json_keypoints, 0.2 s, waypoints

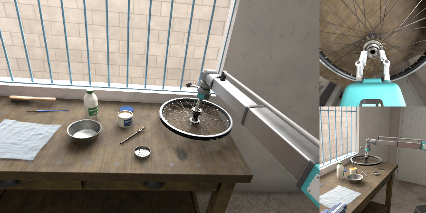R 939 -498 108, 13 4 -99, 26 -96 0, 27. Camera 360 443 695, 59 -64 -49, -69 -71 9
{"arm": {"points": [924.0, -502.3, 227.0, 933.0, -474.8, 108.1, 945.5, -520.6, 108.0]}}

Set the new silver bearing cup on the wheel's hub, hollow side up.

{"arm": {"points": [930.0, -501.2, 226.1, 936.8, -488.2, 106.6, 942.1, -507.4, 106.5]}}
